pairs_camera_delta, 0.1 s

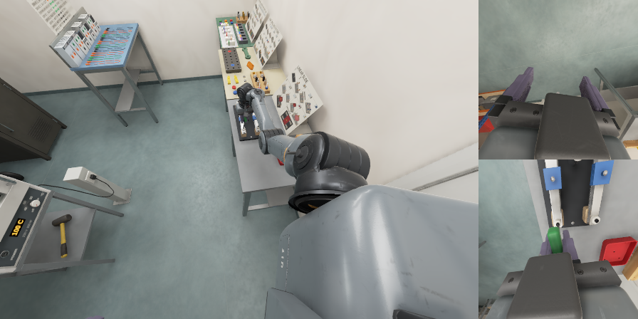R 31 -247 1004, 0 50 87, 97 -21 12, 20. L -469 561 489, 0 50 87, 22 -85 49, 94. Base. Head -77 60. Camera 1755, 0 -50 -87

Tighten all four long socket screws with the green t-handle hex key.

R: position x=+0 y=+1 z=+2 grip=-19 | base forward=+0 left=+0 turn_left=+0.0 | head pan=+0.1 tilt=+0.0
